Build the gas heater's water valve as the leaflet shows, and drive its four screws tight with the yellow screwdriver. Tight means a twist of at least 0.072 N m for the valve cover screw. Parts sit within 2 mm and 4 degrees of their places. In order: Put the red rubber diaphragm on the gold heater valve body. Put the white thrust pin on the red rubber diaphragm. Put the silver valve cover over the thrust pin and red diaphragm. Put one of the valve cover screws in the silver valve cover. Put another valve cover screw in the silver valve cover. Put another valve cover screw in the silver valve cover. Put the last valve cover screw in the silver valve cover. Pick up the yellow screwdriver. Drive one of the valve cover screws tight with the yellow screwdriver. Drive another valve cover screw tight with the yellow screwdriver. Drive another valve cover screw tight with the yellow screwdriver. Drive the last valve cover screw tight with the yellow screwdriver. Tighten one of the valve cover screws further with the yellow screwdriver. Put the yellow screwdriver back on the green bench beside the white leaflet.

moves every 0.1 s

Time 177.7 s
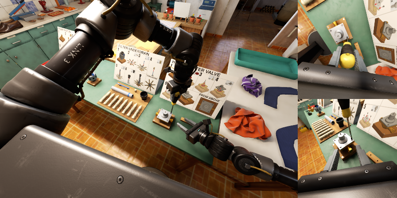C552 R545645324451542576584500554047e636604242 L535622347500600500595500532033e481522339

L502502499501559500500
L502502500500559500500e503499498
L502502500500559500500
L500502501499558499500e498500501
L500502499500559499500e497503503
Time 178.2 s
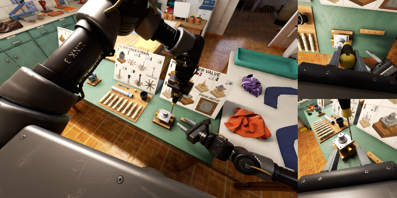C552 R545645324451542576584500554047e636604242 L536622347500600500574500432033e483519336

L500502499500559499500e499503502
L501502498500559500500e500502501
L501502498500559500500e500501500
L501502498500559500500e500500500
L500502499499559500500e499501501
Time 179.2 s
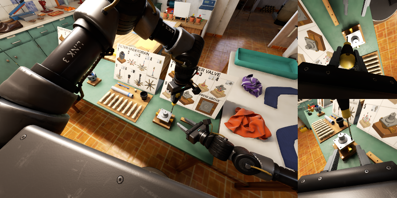C552 R545645324451542576584500554047e636604242 L536622345500600501407500462033e483518336

L500502501
hold
L501501499500500500500
L501498499500496500500
L501495499500489500500
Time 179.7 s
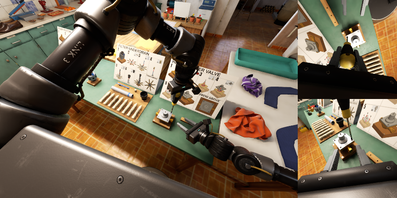C552 R545645324451542576584500554047e636604242 L536621345500600500408500462033e483518336

L500495500500470499500
L499497500500451499500
L501499501500442500500
L501500502500440500500
L501500502500440500500
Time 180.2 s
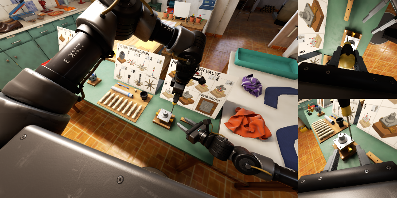C552 R545645324451542576584500554047e636604242 L536620346500600500468500405033e480523339

L500500501500440500500
L499500501500439500500
L499500501500439500500
L498500501500440500500e499505502
L499500501500440500500e498500501
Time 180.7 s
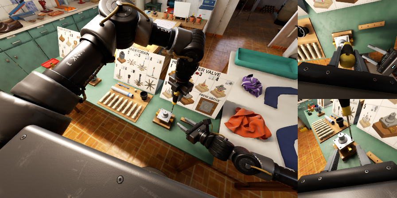C552 R545645324451542576584500554047e636604242 L536620346500600500571500430033e478530342

L499499500500439500500e499498500
L499500500500440500500e498501501
L498500500500440500500e497499501
L498500499500440500500e498497500
L498499499500439500500e497499501
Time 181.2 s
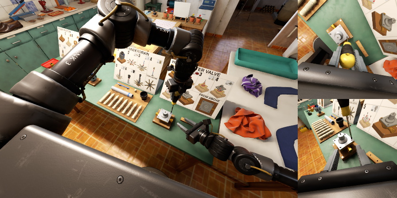C552 R545645324451542576584500554047e636604242 L535621347500600500594500534033e477530342

L498499500499440500500e499499500
L499500499499440500500e498501501
L499500498500440500500e500499500
L499500498500440500500e500499500
L500499498500442500500e499499500
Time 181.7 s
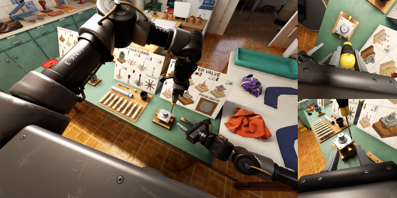C552 R545645324451542576584500554047e636604242 L534621346500600500511500599033e477530343

L500501498500453500500
L501502498500468500500
L500504500
L500505501500502500500
L499504500500526500500
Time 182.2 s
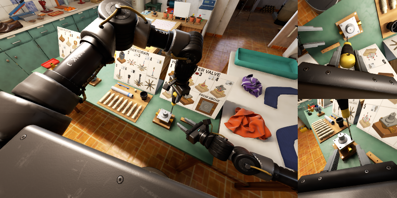C552 R545645324451542576584500554047e636604242 L534622346500600500463500593033e477532343

L500502500500547500500
L499502501500557500500
L500502503499559500500
L500502501500559500500e505487494
L501502500501558500500
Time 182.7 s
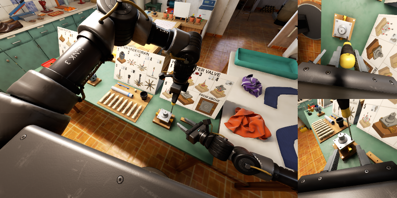C552 R545645324451542576584500554047e636604242 L534622347501600499548500588033e478527342

L501502500501559500500
L503502501500559501500
L501502501500559500500e509486491
L502502500500559500500
L502502500500558500500e504495496
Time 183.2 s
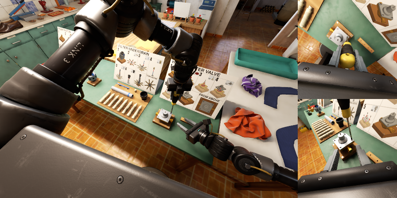C552 R545645324451542576584500554047e636604242 L535622347500600500599500489033e481520337

L502502498501558500500e502501499
L500502500500559499500e500500500
L500502499500559499500e499501501
L501502499500558500500e499504502
L501502499500558500500
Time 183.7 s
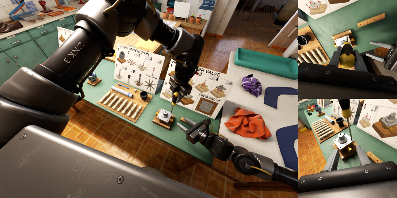C552 R545645324451542576584500554047e636604242 L536622346500600501538501408033e482520337

L501502500499559500500e501501500
L501502498500559500500e500502501
L499502498500558499500
L499502498500558499500e498500501
L500502500499559500500e497504503
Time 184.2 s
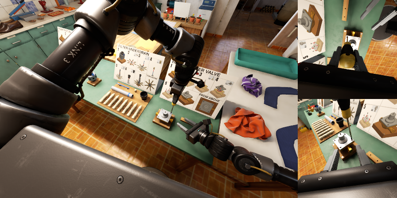C552 R545645324451542576584500554047e636604242 L536622346500600501437501423033e483519336

L499502500499554500500
L500502500499535500500
hold
L501502499500503500500
hold
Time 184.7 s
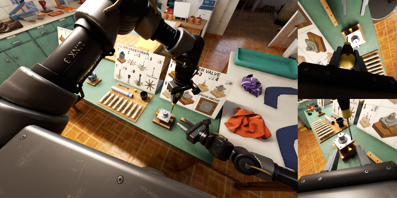C552 R545645324451542576584500554047e636604242 L536622346499600500407500464033e483518336

L500502500
L499501499500499499500
L499498499500496499500
L501495499500489500500
L501495501499470500500
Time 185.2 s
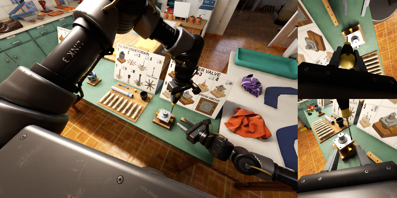C552 R545645324451542576584500554047e636604242 L536621345500600500409500457033e482518336

L501497502499451500500
L501499501500441500500
L500500502500440500500
L500500502500439500500
L500500502500439500500
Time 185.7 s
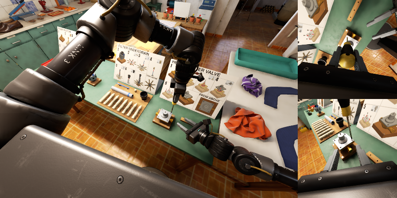C552 R545645324451542576584500554047e636604242 L536620346500600500489500401033e479525340

L499500501500439500500
L498500501500440500500e497512505
L499500501500440500500
L499499500500440500500e500503501
L498500500500440500500e500499500
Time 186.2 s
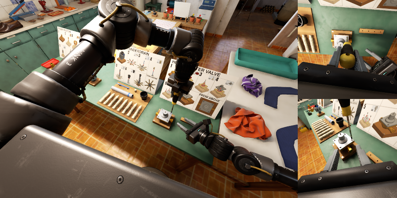C552 R545645324451542576584500554047e636604242 L535621347500600500585500447033e477531342

L498499500500439500500e500499500
L499500499500439500500e499499500
L499500499500440500500e500501500
L499500498500440500500e499499500
L498500500499440500500e498500501
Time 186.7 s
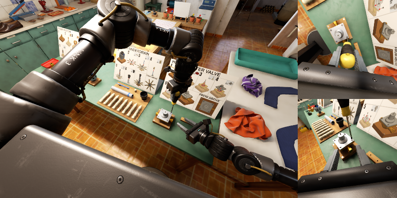C552 R545645324451542576584500554047e636604242 L535620347500600500590500544033e477530343

L499499500499439500500e500499500
L499500497500439500500e500499500
L499499498500439500500e500500500
L500499498500442500500e500497499
L500501500499453500500
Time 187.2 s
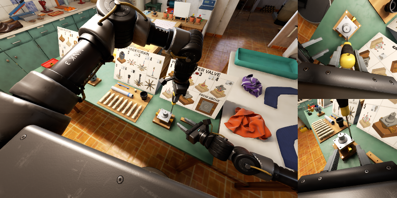C552 R545645324451542576584500554047e636604242 L534621346500600500500500600033e477530343

L500502498500468500500e500503501
L500504499
L500505500500503500500
L500504500500526500500
L500502501500545500500
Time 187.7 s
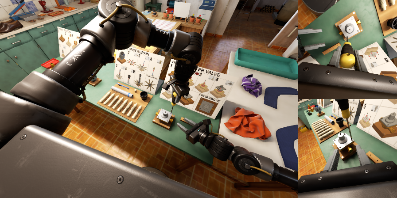C552 R545645324451542576584500554047e636604242 L535622346500600500477500597033e477531343

L500502501500554500500
L500502501500556500500
L500502501500557500500
L501502501500557500500
L501502501500557500500
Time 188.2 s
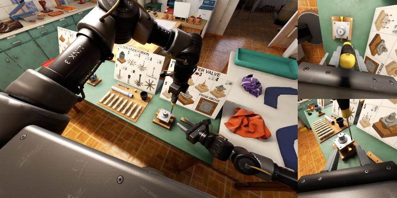C552 R545645324451542576584500554047e636604242 L535622347500600500562500578033e479526341

L501502501500557500500e507487492
L502502501500556500500
L502502499501557500500
L502502499501556500500e504495496
L502502500500557500500e501502500
